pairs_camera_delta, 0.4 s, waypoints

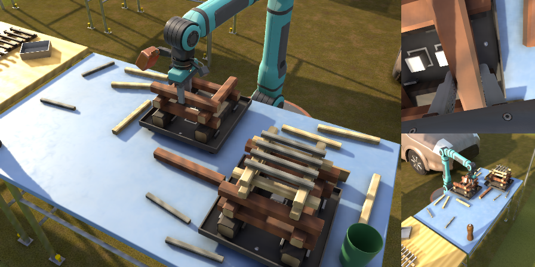R -53 -124 1147, 1 73 68, -47 60 -64, 32. Base. Camera 849, -1 -73 -68

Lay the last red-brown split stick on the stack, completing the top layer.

position x=+0 y=-6 z=-5 grip=+15 | base forward=+0 left=+0 turn_left=+0.0
